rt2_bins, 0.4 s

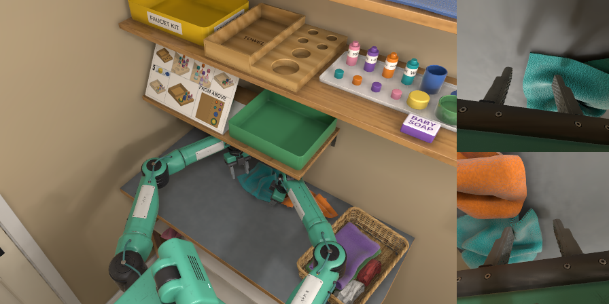R 724 115 42, 6 35 -94, -96 -24 -15, 58. L 749 315 45, -7 -20 -98, 88 -47 3, 58. Base. Camera -167 -389 1362, 54 45 -71, 61 -79 -4

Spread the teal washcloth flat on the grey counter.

0 138 132 128 129 132 130 121 137 128 128 127 132 124 119 128 128 128
